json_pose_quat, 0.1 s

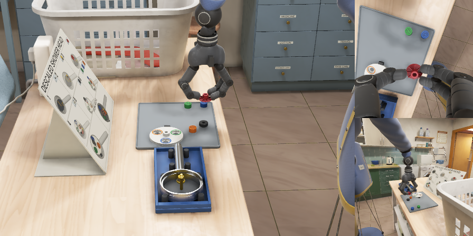R 568 -241 91, 1 0 -100, -88 -48 -1, 27, tips 0 -26 159, 15 23 160, -15 23 160. Base. Camera 292 1280 881, 20 -85 -49, -97 -23 0
{"arm": {"position": [0.568, -0.241, 0.091], "rotation": [0.003, -0.859, 0.512, -0.005], "gripper": 0.027, "thumb": [0.000, -0.026, 0.159], "index": [0.015, 0.023, 0.160], "middle": [-0.015, 0.023, 0.160]}, "base": [0.000, 0.000, 0.000]}

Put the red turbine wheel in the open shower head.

{"arm": {"position": [0.563, -0.189, 0.095], "rotation": [0.002, -0.857, 0.516, 0.000], "gripper": 0.012, "thumb": [0.000, -0.021, 0.157], "index": [0.015, 0.019, 0.159], "middle": [-0.015, 0.019, 0.159]}, "base": [0.000, 0.000, -0.001]}
